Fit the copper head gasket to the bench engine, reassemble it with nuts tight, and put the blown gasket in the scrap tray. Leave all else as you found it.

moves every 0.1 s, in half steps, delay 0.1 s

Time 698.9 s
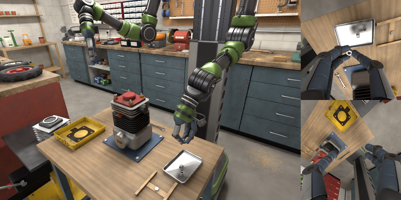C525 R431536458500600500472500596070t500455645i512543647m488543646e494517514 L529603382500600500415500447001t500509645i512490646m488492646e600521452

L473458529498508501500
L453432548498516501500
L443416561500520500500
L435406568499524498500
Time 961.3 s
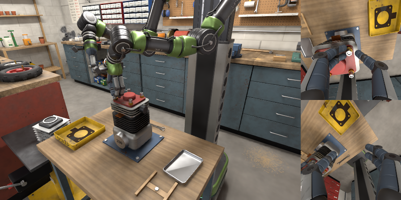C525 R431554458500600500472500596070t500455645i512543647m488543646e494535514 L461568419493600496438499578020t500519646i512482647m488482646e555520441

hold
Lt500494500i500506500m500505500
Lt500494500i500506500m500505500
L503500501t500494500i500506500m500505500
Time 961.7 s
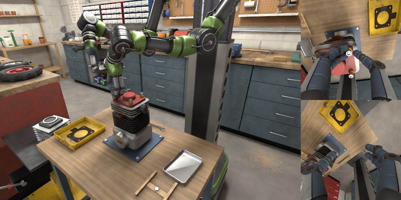C525 R431554458500600500472500596070t500455645i512543647m488543646e494535514 L461568419494600496438499578009t500513646i512487647m488486647e555520441

Lt500494500i500501500m500506500
L503500501t500499499i500500499m500506499
Lt500495498i500506498m500505498
L504500500500510500500t500488494i500512495m500510495
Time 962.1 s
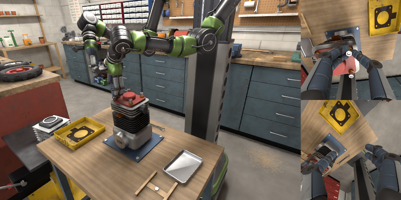C525 R431554458500600500472500596070t500455645i512543647m488543646e494535514 L461568419494600496438499578004t500509646i512489647m488488648e555520441

L504500500499530503500t500481490i500517493m500515493
L505498502497550503500t500481489i500517492m500516492
L505498502498562505500t500483491i500515493m500515493
L506498500498566505500t500483491i500516493m500516493
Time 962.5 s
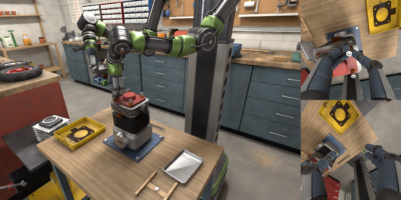C525 R431554458500600500472500596070t500455645i512543647m488543646e494535514 L461569419493600496448500585001t500508645i512490647m488489647e554519440

L506498500500566506500t500484492i500515493m500514493
L504498500500554506500t500483491i500517493m500515493
L504498500502536504500t500481490i500517492m500515493
L502498499
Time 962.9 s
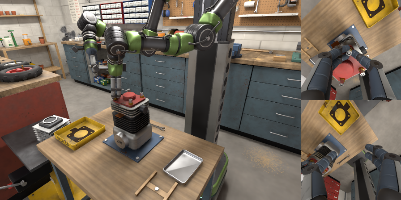C525 R431554458500600500472500596070t500455645i512543647m488543646e494535514 L462569419489599498481500598001t500508645i512489648m488490647e551515438

hold
hold
hold
L500498500500480500500t500490496i500510496m500507497
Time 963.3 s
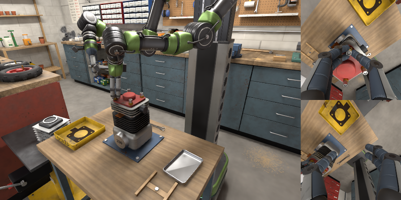C525 R431554458500600500472500596070t500455645i512543647m488543646e494535514 L462569419489599499488500599001t500508645i512489648m488490647e550514437

L498498501502466499500t500501500i500501500m500501500
L498498501502466499500t500502500i500498500m500498500
Lt500503500i500497500m500497500
L502498499500490500500t500503500i500495500m500496500
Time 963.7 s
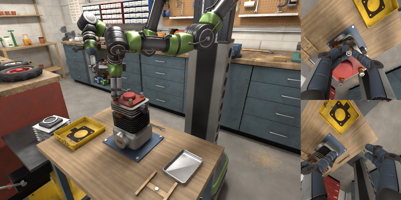C525 R431554458500600500472500596070t500455645i512543647m488543646e494535514 L461569420490599498474499597005t500510645i512488648m488488647e551516438

Lt500508500i500492500m500493500
Li500494499m500492499
Lt500506500i500497499m500497500
Li500500499
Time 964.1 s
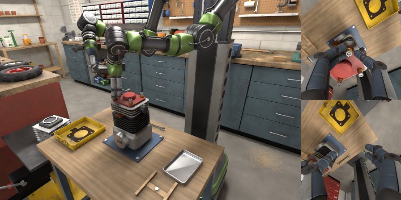C525 R431554458500600500472500596070t500455645i512543647m488543646e494535514 L461569419490599497472500596019t500517645i512481647m488481646e552516438

hold
Li500501500m500501500
hold
L503498501501506502500t500495500i500505500m500506500
L503498501499516503500i500505500
L504498500499520503500t500495500i500505500m500506500
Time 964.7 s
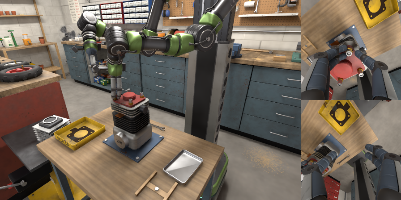C525 R431554458500600500472500596070t500455645i512543647m488543646e494535514 L461569419489599498473499596016t500517645i512484647m488484647e552516438

Lt500495500i500505500m500506500
L504498500500508500500t500495500i500505500m500501500
Lt500495500i500506500m500500499
L503498501t500495500i500503500
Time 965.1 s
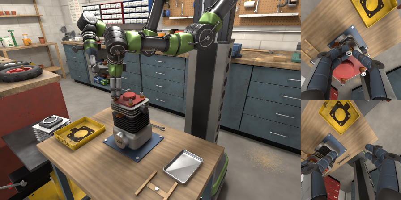C525 R431554458500600500472500596070t500455645i512543647m488543646e494535514 L461569419489599498481500598005t500511646i512489647m488488647e551516438

Lt500497498i500503498m500505498
L504498500501510502500t500491495i500508496m500511497
L504498500499530503500t500485491i500514493m500516494
L506498500500550504500t500488494i500511495m500513495
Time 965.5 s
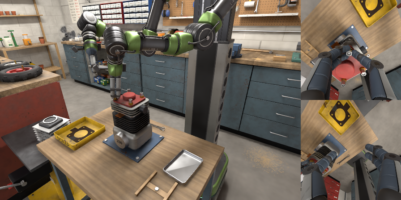C525 R431554458500600500472500596070t500455645i512543647m488543646e494535514 L461569419488599499483500599002t500509645i512490647m488488647e551515438

L506498498500562504500
L506498498500566506500
L504498498502566506500t500486493i500513494m500513495
L504496498502556506500t500483492i500515494m500514494
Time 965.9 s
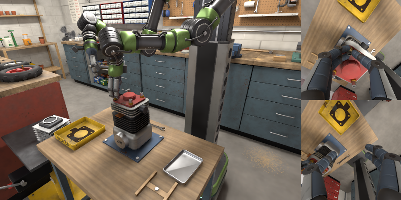C525 R431554458500600500472500596070t500455645i512543647m488543646e494535514 L462569419486599502516500599002t500509645i512489647m488490646e547511436

L502496499502536504500t500482491i500516493m500514494
hold
Li500517492
hold
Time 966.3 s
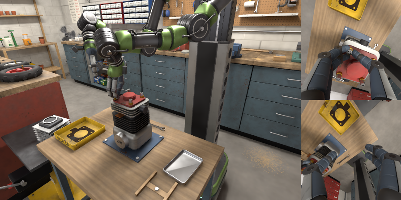C525 R431554458500600500472500596070t500455645i512543647m488543646e494535514 L462569419486599505535500594002t500510645i512489647m488492646e543507434

hold
L498496501500482500500t500491496i500509496m500506497
L499496503499466498500t500501500i500501500m500500501
L499496503500466500500t500501500i500498500m500498500
Lt500502500i500497500m500497500
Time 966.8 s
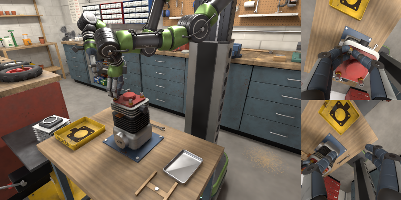C525 R431554458500600500472500596070t500455645i512543647m488543646e494535514 L462569419486599504529500596003t500511645i512489647m488491646e544508435

Lt500503500i500495500m500496500
Lt500507500i500493500m500493500
Li500495500m500492500
Li500498499
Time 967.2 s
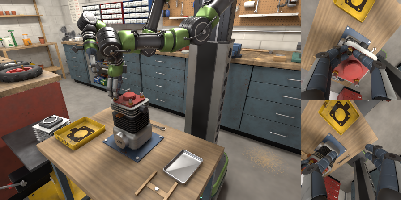C525 R431554458500600500472500596070t500455645i512543647m488543646e494535514 L462568419486599503520500598012t500515645i512484647m488486647e546510435

Lm500498500
hold
hold
L501498502500454496500
L499498503501410491500
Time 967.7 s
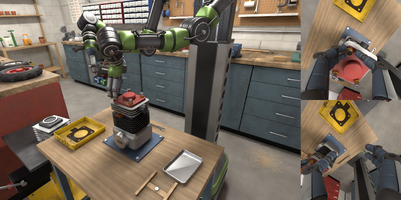C525 R431554458500600500472500596070t500455645i512543647m488543646e494535514 L462568419485599503520500598020t500519645i512482646m488482647e546510435

L497498503502374488500
L498496505504362490500
L499496503505358491500
L498496501507364495500
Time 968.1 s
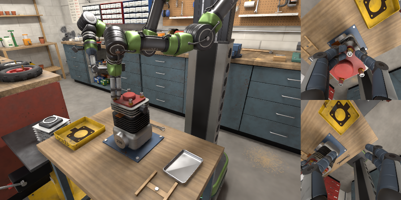C525 R431554458500600500472500596070t500455645i512543647m488543646e494535514 L461569419492600496464501593020t500519645i512482646m488482647e552517439

L498496501506402498500
L500498500504446500500
L503498501
L503498501500494500500
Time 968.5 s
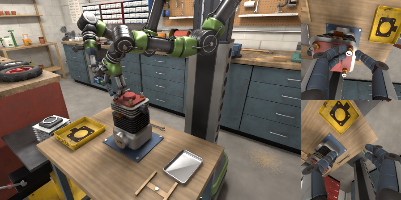C525 R431554458500600500472500596070t500455645i512543647m488543646e494535514 L460568419497600496417500556020t500519645i512482646m488482647e557522443

L503498501
hold
hold
L504500500t500496500i500505500m500505500
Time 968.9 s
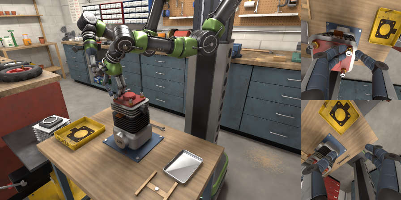C525 R431554458500600500472500596070t500455645i512543647m488543646e494535514 L460568419497600496415500553020t500519645i512482646m488482647e557522443

hold
Lt500496500m500505500
Lt500496500i500505500m500505500
Lt500496500i500505500m500505500
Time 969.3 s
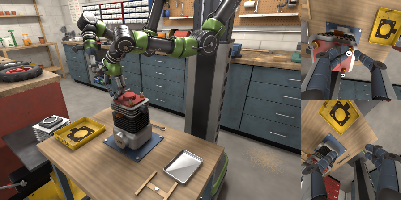C525 R431554458500600500472500596070t500455645i512543647m488543646e494535514 L460568419497600496415500553011t500515645i512486646m488487647e557522443

Lt500496500i500505500m500505500
Lt500496500i500501500m500506500
L503498501500504500500t500496500i500499499m500501499
L503500501498520501500t500497499i500504499m500504498
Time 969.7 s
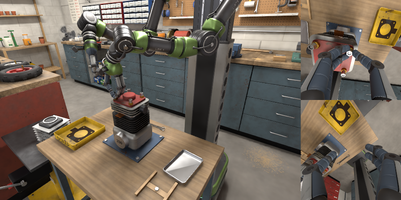C525 R431554458500600500472500596070t500455645i512543647m488543646e494535514 L461568419497600496415500553004t500511646i512489647m488489648e557522443

L503500503497540503500t500491495i500510496m500510495
L505498502497556503500t500485491i500516494m500516493
L505498502498564505500t500484491i500516493m500517492
L505498502498566505500m500516493
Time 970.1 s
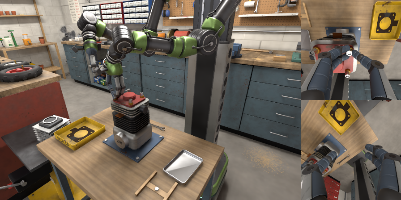C525 R431554458500600500472500596070t500455645i512543647m488543646e494535514 L461569419496600495429500570002t500509644i512490647m488490647e556521442

L504498500498564505500m500515493
L503496501498548505500
hold
hold
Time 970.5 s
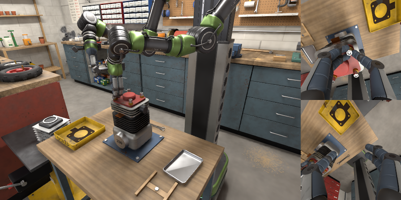C525 R431554458500600500472500596070t500455645i512543647m488543646e494535514 L462569419492600496455500589002t500509644i512488647m488492646e554519440

hold
hold
L497496499502482499500t500488494i500514494m500509496
L497496499502466499500t500496498i500505498m500503498
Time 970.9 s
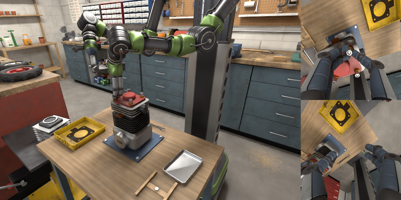C525 R431554458500600500472500596070t500455645i512543647m488543646e494535514 L462569419492600496457500590002t500509644i512488647m488492646e553518440

L497496499502466499500t500501500i500499500m500499500
L497496499500478500500t500502500i500498500m500498500
Lt500503500i500496500m500497500
Lt500504500i500496500m500497500
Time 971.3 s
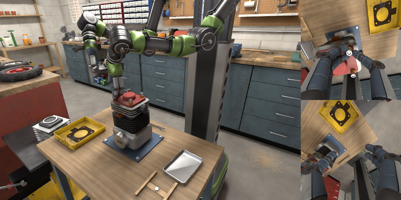C525 R431554458500600500472500596070t500455645i512543647m488543646e494535514 L461568419494600496443500582006t500512644i512486647m488490647e554519440

L502498499t500506501i500495500m500492500
Lm500491500
Li500499499m500492499
Lt500502500m500497500
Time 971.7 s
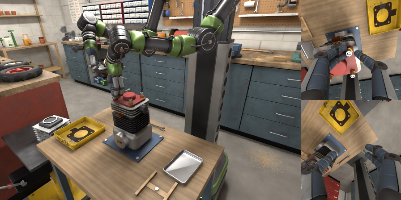C525 R431554458500600500472500596070t500455645i512543647m488543646e494535514 L461568419494600495443500582018t500517645i512482647m488482647e554519440

Lm500501500
hold
L503490501
L503474501
L503468501
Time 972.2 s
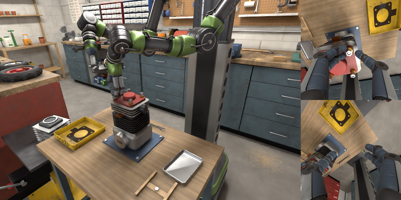C525 R431554458500600500472500596070t500455645i512543647m488543646e494535514 L461568419494600495443500582020t500519645i512482646m488482646e555519441

L504474500
hold
hold
hold
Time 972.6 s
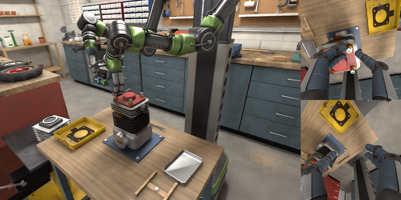C525 R431554458500600500472500596070t500455645i512543647m488543646e494535514 L461564419493600495443500582019t500519645i512482646m488482646e554519440

hold
R503494501 L503494501
R503480501e497482497 L503482501e497480499
R503462501e497464497 L503462501e497464499
R504442498e494448496 L503444501e497448499
R504434500e494442496 L504434500e497442497
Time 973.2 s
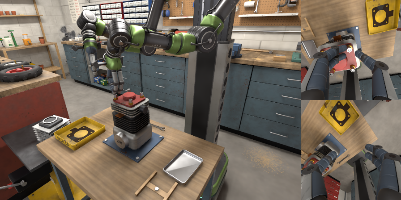C525 R431552458500600500472500596070t500455645i512543647m488543646e494533514 L461562419494600495443500582019t500519645i512482646m488482646e554517440

R504434500e494442496 L504436500e497442497
R503440501e495442498 L504440500e497442497
R503444501e497444497 L503444501e497442499
R502452499e499444498 L503450501e499444498
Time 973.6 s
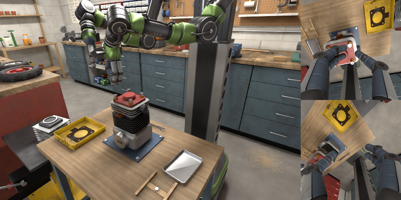C525 R431542458500600500472500596070t500455645i512543647m488543646e493524514 L461552419493600495443500582019t500519645i512482646m488482646e554508440

R504466500e503454501 L503466501e499452498
R504482500
hold
hold
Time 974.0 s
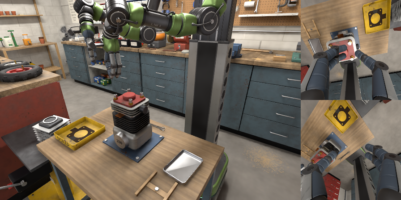C525 R431536458500600500472500596070t500455645i512543647m488543646e494517514 L461546419493600495443500582019t500519645i512482646m488482646e554501440

hold
L522508501500488500500
L543520504500474500500
L572536507500456500500
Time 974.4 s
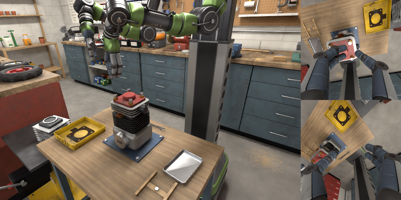C525 R431536458500600500472500596070t500455645i512543647m488543646e494517514 L462546419494600495440500580019t500519645i512482646m488482646e555501441

L589544506500444500500
L603552507502438499500
L605556508502436499500
L596558506502442499500
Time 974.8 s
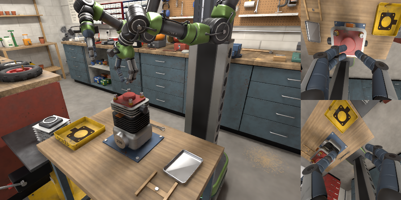C525 R431535458500600500472500596070t500455645i512543647m488543646e494517514 L476554420496600494419500559019t500519645i512482646m488482646e569511446

L580556505500452500500
L551550503500468500500
L527546502
L511538500
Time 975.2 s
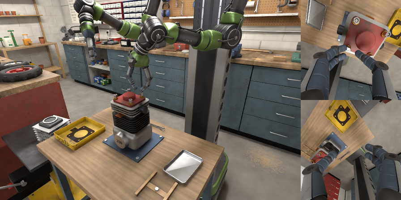C525 R431535458500600500472500596070t500455645i512543647m488543646e494517514 L488563421497600494407500536019t500519645i512482646m488482646e584518452

L504530500
hold
L503508501
hold
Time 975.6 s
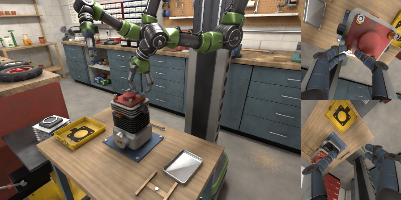C525 R431535458500600500472500596070t500455645i512543647m488543646e494517514 L488567421498600494406500535018t500518645i512482646m488482646e585519453

hold
hold
hold
hold
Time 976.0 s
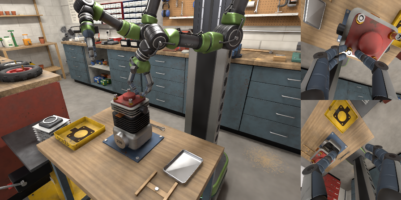C525 R431535458500600500472500596070t500455645i512543647m488543646e494517514 L488568421498600494406500535019t500518645i512482646m488482646e586519453

hold
hold
hold
hold
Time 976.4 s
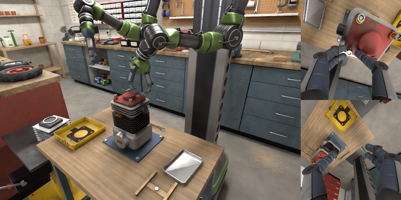C525 R431535458500600500472500596070t500455645i512543647m488543646e494517514 L488568421498600494406500535019t500518645i512482646m488482646e585519453

hold
hold
hold
hold
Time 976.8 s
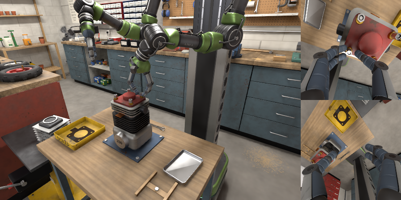C525 R431535458500600500472500596070t500455645i512543647m488543646e494517514 L488568421498600494406500535019t500518645i512482646m488482646e585519453

hold
hold
hold
L501498497504470500500
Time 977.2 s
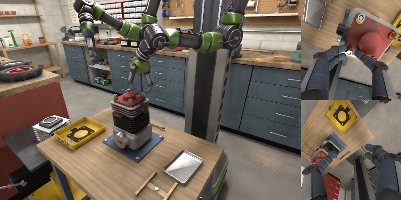C525 R431535458500600500472500596070t500455645i512543647m488543646e494517514 L488568421498600494406500535019t500518645i512482646m488482646e585519453

L498498496506446500500
L498498496506448500500
L498498496503468501500
Lt500503501
